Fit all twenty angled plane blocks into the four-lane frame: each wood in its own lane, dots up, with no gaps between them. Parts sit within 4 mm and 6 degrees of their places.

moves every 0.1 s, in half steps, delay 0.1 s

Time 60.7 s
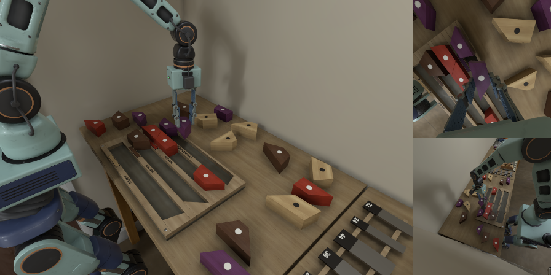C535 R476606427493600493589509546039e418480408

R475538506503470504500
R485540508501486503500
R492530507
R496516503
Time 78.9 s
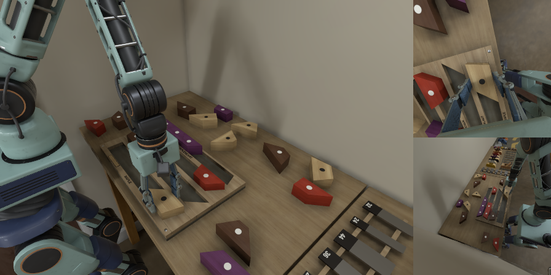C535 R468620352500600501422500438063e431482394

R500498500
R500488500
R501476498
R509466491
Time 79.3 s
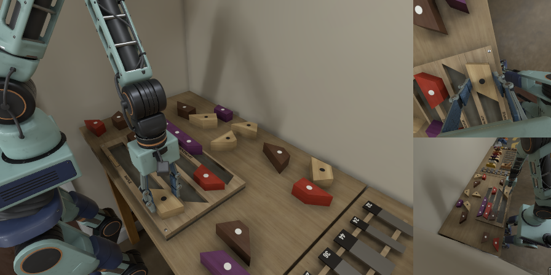C535 R468618352500600500422500438059e430482394

R518464480500498500495e494498504
R535476459501496503500
R553492441501496503500
R567500426500496500500
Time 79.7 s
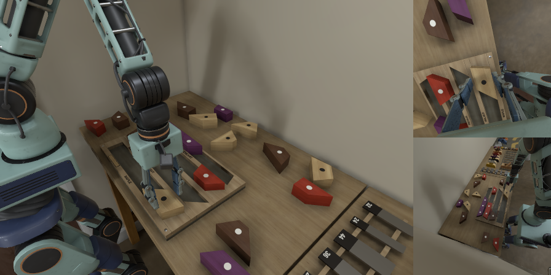C535 R472612347500600501423500436054e429481394

R571500421500494500500
R575500418500494500500
R575500418500494500500
R575500418499494497500
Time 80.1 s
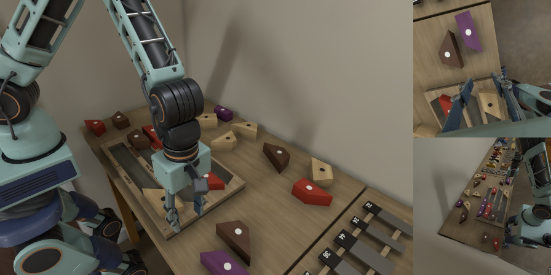C535 R485612333499600501425500434054e444491385

R572502419499494497500e551554449
R562508432
R549516448499496497500
R528518469
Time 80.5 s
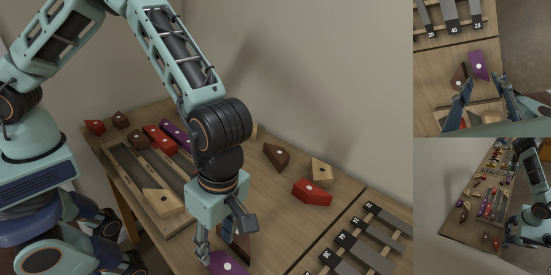C535 R503612314498600502428500431054e455503374

R511516486
R504510497
R502504501500500500500
hold
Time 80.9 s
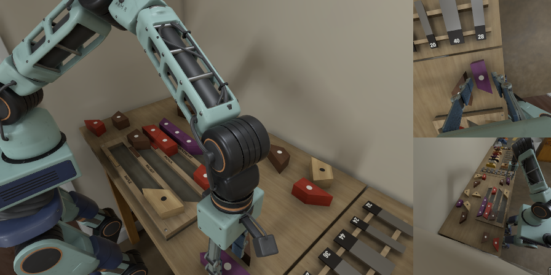C535 R507616309499600501429500430054e458507370

hold
R499514502
R499526502
R500530500
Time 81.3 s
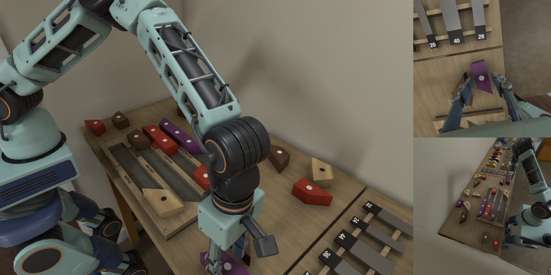C535 R507616309499600501429500430054e458508370

R501524498501500498476
R498514499
hold
hold
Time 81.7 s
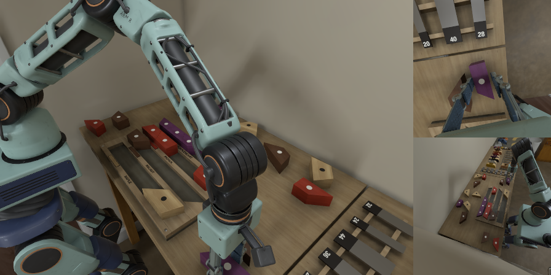C535 R507622309500600502429501430044e460510368

hold
hold
R502498501
R502484501
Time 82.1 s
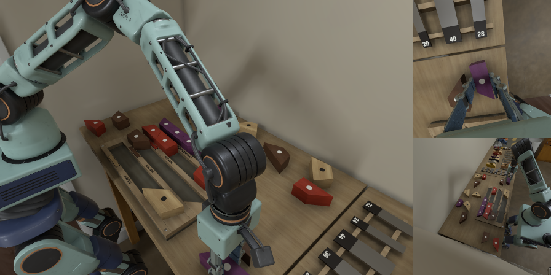C535 R507622309500600502429501430039e459509368

R500466504
R496444522499500502500
R493432548
R491438580498502504500e468458567
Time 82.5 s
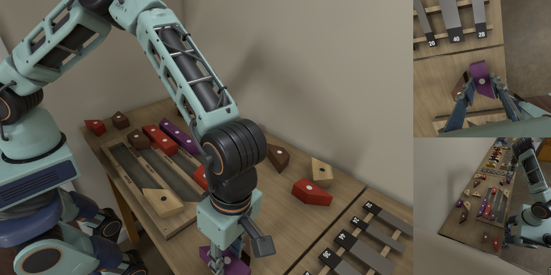C535 R507618310500600502429501430039e457506371

R488454603498504504500
R487476620497504505500
R484490625497504505500
R483500627498504504500
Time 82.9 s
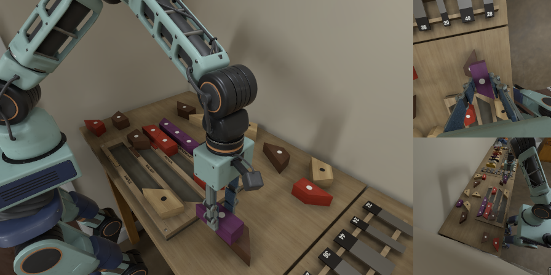C535 R504605332498600500427498431039e449496387

R485500624498504504500
R485500624498504504500e463494573
R485500624498504504500
R486500626498506504500
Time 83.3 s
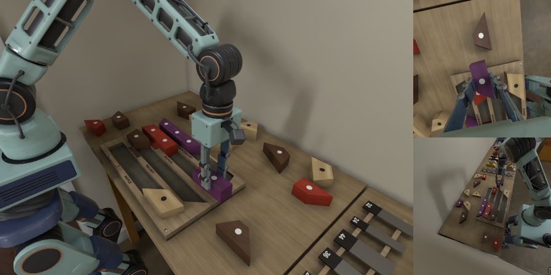C535 R501605359495600498425495434039e440493403

R485500624498506504500
R485504615498504504500
R485510606498502504500
R486524580
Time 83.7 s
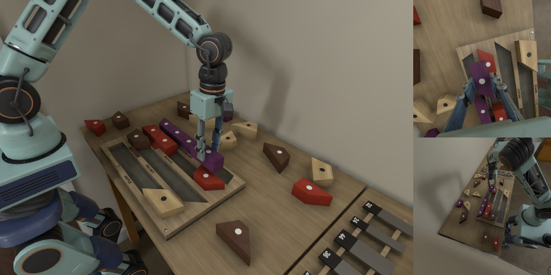C535 R498606383493600496423492437039e431493416

R487538554501502503500
R490540531
R494530513
R496516505
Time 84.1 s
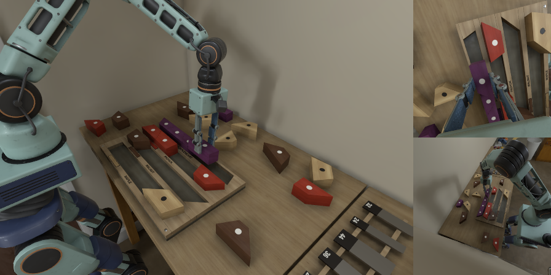C535 R494613399490599495422489438039e430496422

hold
hold
hold
R501504498498500499500
R502508501499500497500
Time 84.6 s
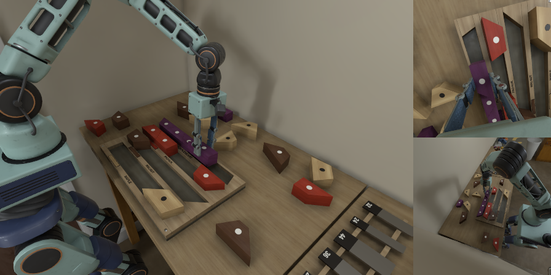C535 R494615400490599495422490438039e430497423

R503510504
R505508504e503508508
R499510502505500494500e498498499
R494512499510500489500
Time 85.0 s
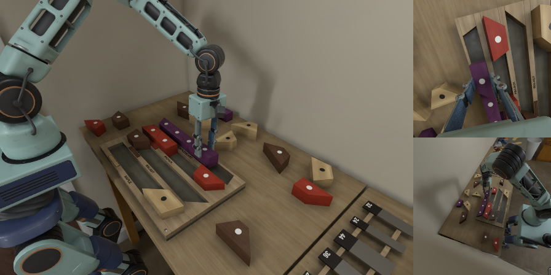C535 R494617400492600495422490438039e430498424

R493512501511500487500
R493510501506500492500
R496506500
hold
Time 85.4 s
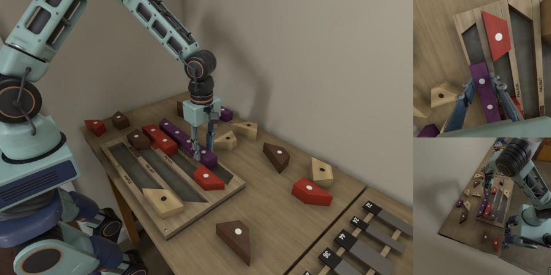C535 R493620400499600501422500438039e429494421

hold
R500502500500500500510
R500502500500500500505
hold
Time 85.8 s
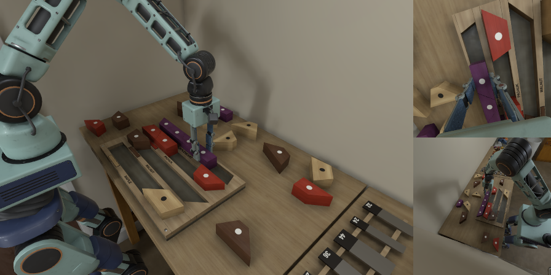C535 R493620400499600502422501438040e429494421

hold
R500492500
R500478500
R504468502
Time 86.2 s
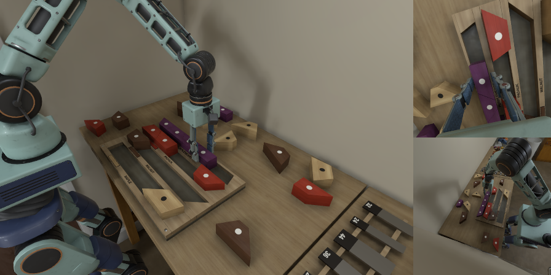C535 R493619400499600502422500438049e429494421

R507462508500498500500
R524470525500494500527
R545484544500490500500
R569498564499488502500
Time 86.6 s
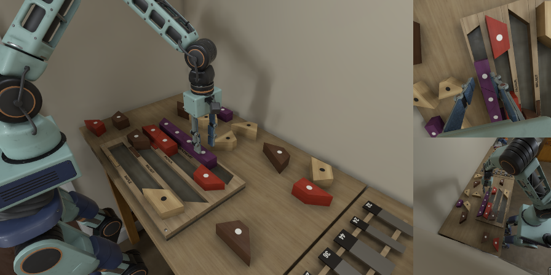C535 R494613401500600502423501437044e426492420

R582502579499484502500
R588502589500482500500
R590500590501482498500e550570522
R593500589501482498500
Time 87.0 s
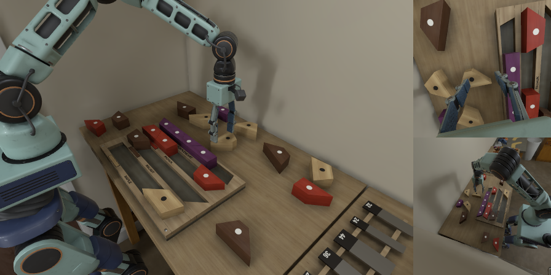C535 R512612418498600501431499428071e435502425

R593502589501482498500
R584506578503484499500
R565512562503488499500
R544518541504492497500
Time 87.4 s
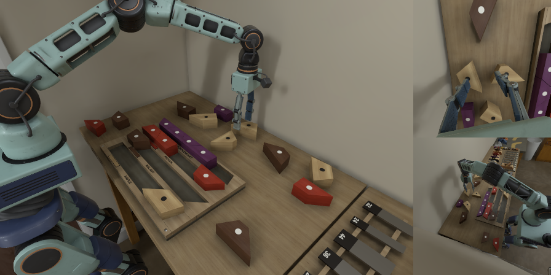C535 R531612437497600500441499419071e448521426

R525520523
R509514509
R504506502
hold
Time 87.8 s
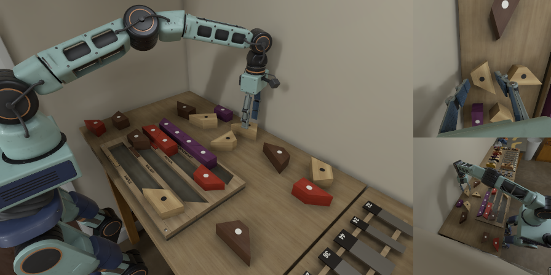C535 R537616443498600501444500417071e454531423

hold
hold
R500512500
R500526500
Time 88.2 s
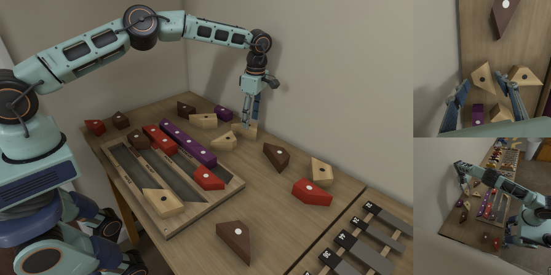C535 R537616443498600502444500417071e454530423

R500530500
R500524500500498500474
R500514500
R500504500500500500500
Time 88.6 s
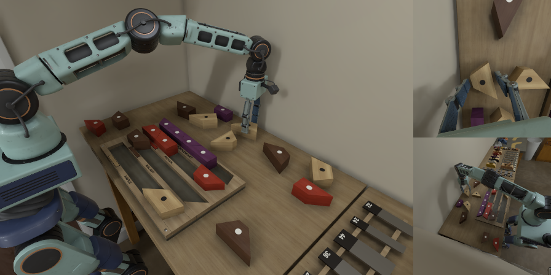C535 R537621443498600502444500417070e454533424

R500500500
hold
hold
R500496500
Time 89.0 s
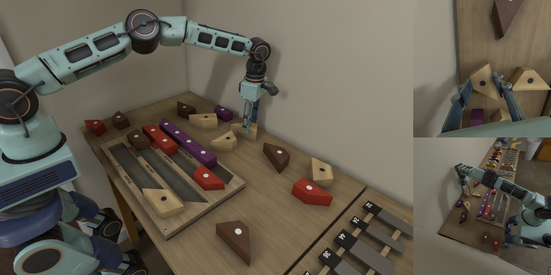C535 R537622443498600502444500417054e454533424

R500484500
R496466498500496500500
R484446488500486500500
R468434474499472502500
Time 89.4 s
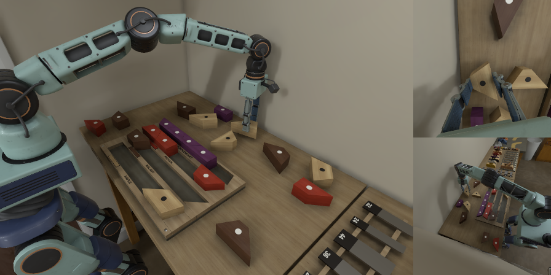C535 R537620443498600501445500417054e454531424

R449436458499452502500e454416507
R432450443498434504500
R420472435498424504500
R418490432497420505500
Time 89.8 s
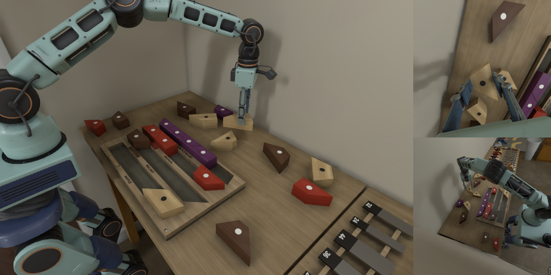C535 R527606434498600501476501403054e444513424

R418500432497422505500
R416500431497420505500
R418498432499422506500
R416500431499420506500
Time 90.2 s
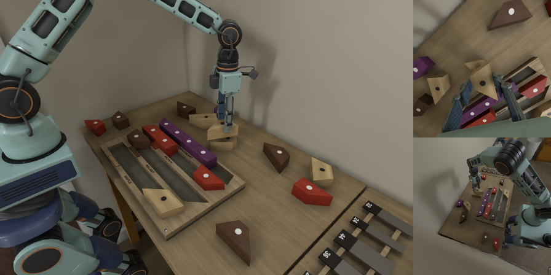C535 R511605421496600499527500404054e433495417

R417500429499420506500e459446451
R419498432499422506500e459452451
R418498432501420507500e460454445
R420498431501420507500
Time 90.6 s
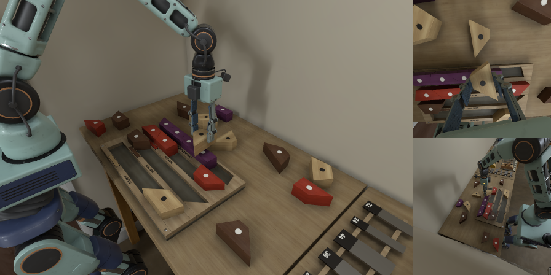C535 R490605404495600496582502443054e424482406

R418500430501420507500
R418500432503420508500
R418498432503422508500
R420500431503424508500
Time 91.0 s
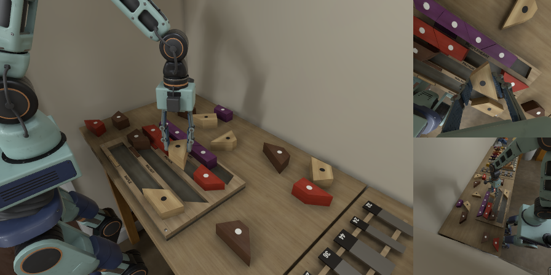C535 R472605389493600495600507500054e414474393

R425504435503428508500
R435510442502434505500
R458524453500452504500
R479536465500472504500
